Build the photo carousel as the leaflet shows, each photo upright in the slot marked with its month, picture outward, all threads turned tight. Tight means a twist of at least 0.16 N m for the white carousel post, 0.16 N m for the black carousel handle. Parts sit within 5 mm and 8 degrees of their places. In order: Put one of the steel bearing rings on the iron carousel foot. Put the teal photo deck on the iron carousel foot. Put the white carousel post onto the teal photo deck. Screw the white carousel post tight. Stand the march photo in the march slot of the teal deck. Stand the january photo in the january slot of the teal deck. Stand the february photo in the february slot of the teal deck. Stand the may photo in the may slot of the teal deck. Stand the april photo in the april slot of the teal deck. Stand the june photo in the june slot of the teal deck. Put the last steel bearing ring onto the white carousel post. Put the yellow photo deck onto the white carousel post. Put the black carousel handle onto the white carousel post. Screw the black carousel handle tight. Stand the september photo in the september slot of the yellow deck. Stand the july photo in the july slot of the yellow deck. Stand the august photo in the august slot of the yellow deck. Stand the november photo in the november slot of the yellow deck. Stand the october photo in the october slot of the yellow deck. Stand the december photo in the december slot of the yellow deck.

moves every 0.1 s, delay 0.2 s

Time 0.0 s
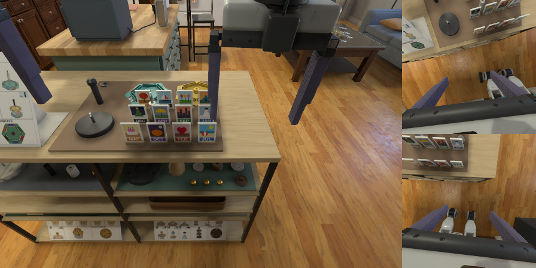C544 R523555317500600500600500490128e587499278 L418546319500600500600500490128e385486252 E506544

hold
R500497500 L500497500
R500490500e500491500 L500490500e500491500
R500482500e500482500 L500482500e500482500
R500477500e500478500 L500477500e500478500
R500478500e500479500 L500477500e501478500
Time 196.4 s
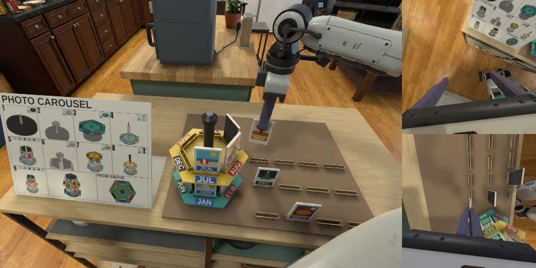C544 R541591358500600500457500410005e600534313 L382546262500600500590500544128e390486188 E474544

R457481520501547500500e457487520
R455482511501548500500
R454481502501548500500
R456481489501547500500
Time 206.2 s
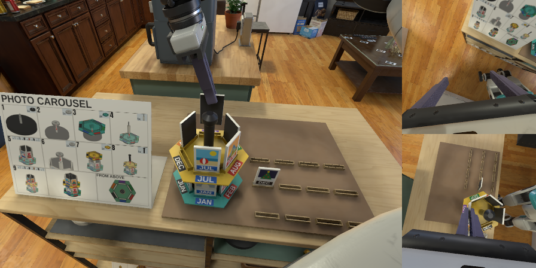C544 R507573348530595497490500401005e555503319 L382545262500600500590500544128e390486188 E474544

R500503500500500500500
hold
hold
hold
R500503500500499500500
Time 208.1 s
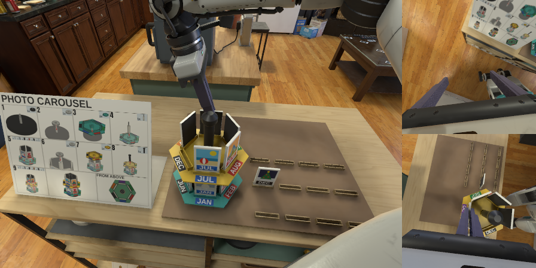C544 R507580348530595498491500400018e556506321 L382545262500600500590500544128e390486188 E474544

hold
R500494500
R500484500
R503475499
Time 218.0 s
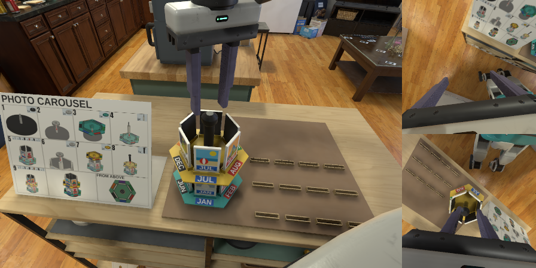C544 R513556327499600500409499459059e586498310 L382545262500600500590500544128e390486188 E474544

R553504502e542521483
R553506502e538525483
R549507502
R544508502
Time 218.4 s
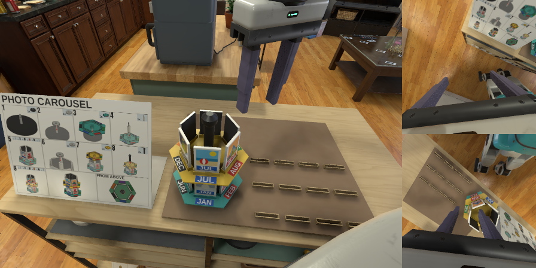C544 R536558328499600500409499459059e605508302 L382545262500600500590500544128e390486188 E474544

R534510501
R522510501
R511506501
hold
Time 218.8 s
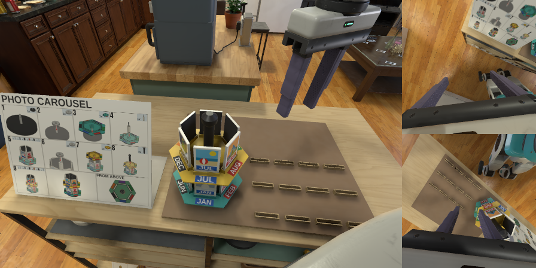C544 R550561328499600500409500459059e615518297 L382545262500600500590500544128e389486188 E474544

hold
hold
hold
hold
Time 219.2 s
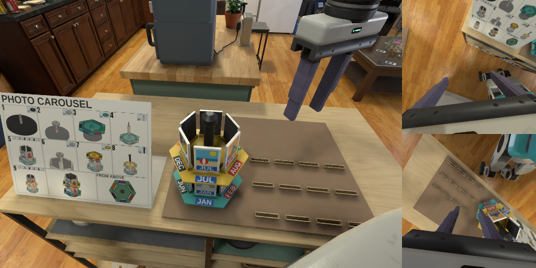C544 R552562329500600500409500459059e616519296 L382546262500600500590500544128e390486188 E474544

hold
hold
hold
hold
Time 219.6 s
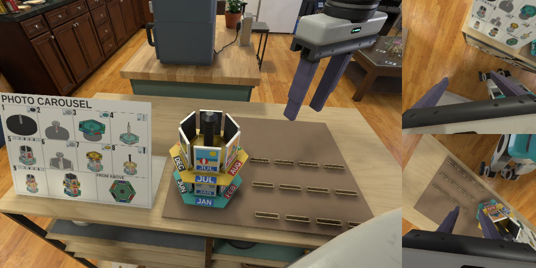C544 R552562329500600500409500459059e615519296 L382546262500600500590500544128e390486188 E474544

hold
hold
hold
hold
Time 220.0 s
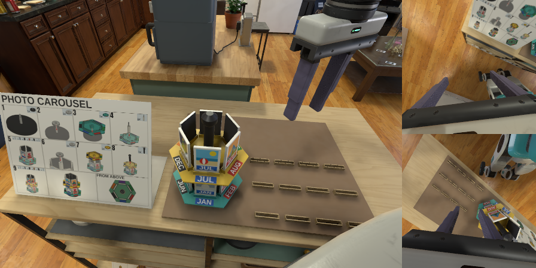C544 R552562329500600500409500459059e615519296 L382546262500600500590500544128e390486188 E474544

done
